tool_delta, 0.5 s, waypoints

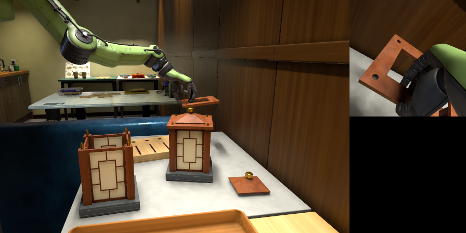R 42 185 995, 14 99 -1, 99 -14 5, 26, tips 15 25 124, 23 66 126, 6 66 125, -10 43 56. Base. Camera 402, 0 25 97, 100 0 0

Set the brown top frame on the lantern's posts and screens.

R466374455489520439485t502521493i498488497m500489496r500499501 B500500500
